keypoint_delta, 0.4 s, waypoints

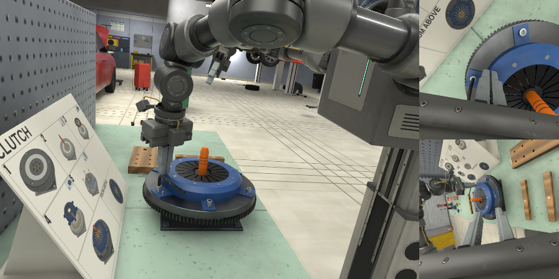R 13 87 1065, -25 58 -77, -15 77 62, 24. L -79 277 639, -4 99 9, 73 -3 68, 2. Base. Camera 406, 3 29 96, 99 -12 0

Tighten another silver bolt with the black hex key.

R501499499500501499500501499 L514501467530498491537501497 B500500500
